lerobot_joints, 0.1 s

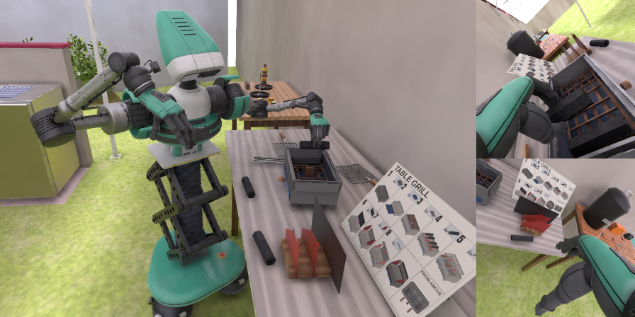R joints 110 73 -61 112 -76 89 -170, 433 -247 385, 1 0 -100, 82 58 1, 96, tips 15 -12 123, 21 106 124, 4 106 125, -13 107 122, -28 104 102. L joints 145 129 -117 118 108 -71 -44, 371 430 181, 27 -18 -94, -76 56 -33, 27, tips 16 -24 124, 22 -66 125, 6 -66 126, -10 -43 56, -22 -42 51. Torso joints 226. Base. Camera 1134 -543 709, -72 53 -45, 58 81 2
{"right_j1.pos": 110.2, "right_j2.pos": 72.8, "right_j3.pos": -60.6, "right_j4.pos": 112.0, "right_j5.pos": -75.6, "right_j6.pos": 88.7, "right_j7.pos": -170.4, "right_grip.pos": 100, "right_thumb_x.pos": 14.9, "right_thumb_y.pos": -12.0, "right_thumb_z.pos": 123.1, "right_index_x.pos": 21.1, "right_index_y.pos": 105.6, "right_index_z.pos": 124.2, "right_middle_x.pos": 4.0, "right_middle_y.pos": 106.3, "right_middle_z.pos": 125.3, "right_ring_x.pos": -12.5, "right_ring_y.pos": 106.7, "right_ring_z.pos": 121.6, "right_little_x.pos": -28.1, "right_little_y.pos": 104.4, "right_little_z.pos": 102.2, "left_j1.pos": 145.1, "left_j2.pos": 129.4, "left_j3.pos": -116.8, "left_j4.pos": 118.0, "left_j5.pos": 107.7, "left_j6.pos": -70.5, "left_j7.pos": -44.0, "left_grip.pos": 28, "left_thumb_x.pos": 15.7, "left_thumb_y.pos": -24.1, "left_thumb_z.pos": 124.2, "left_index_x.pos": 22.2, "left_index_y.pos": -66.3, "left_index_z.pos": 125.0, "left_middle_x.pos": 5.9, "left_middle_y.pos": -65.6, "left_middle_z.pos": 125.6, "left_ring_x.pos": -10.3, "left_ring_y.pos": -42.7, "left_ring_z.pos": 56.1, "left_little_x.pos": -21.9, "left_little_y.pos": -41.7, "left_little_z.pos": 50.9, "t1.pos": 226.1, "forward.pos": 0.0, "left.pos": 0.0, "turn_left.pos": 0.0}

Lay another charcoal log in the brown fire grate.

{"right_j1.pos": 110.1, "right_j2.pos": 72.9, "right_j3.pos": -60.7, "right_j4.pos": 112.1, "right_j5.pos": -75.6, "right_j6.pos": 88.5, "right_j7.pos": -170.4, "right_grip.pos": 100, "right_thumb_x.pos": 14.9, "right_thumb_y.pos": -12.0, "right_thumb_z.pos": 123.1, "right_index_x.pos": 21.1, "right_index_y.pos": 105.6, "right_index_z.pos": 124.2, "right_middle_x.pos": 3.9, "right_middle_y.pos": 106.3, "right_middle_z.pos": 125.3, "right_ring_x.pos": -12.6, "right_ring_y.pos": 106.7, "right_ring_z.pos": 121.6, "right_little_x.pos": -28.2, "right_little_y.pos": 104.3, "right_little_z.pos": 102.2, "left_j1.pos": 145.8, "left_j2.pos": 128.7, "left_j3.pos": -121.6, "left_j4.pos": 121.2, "left_j5.pos": 106.3, "left_j6.pos": -66.5, "left_j7.pos": -42.8, "left_grip.pos": 13, "left_thumb_x.pos": 19.2, "left_thumb_y.pos": -62.4, "left_thumb_z.pos": 108.7, "left_index_x.pos": 20.5, "left_index_y.pos": -47.0, "left_index_z.pos": 118.0, "left_middle_x.pos": 5.2, "left_middle_y.pos": -45.1, "left_middle_z.pos": 116.3, "left_ring_x.pos": -10.6, "left_ring_y.pos": -42.3, "left_ring_z.pos": 55.9, "left_little_x.pos": -21.5, "left_little_y.pos": -41.7, "left_little_z.pos": 50.8, "t1.pos": 226.8, "forward.pos": 0.0, "left.pos": 0.0, "turn_left.pos": 0.0}
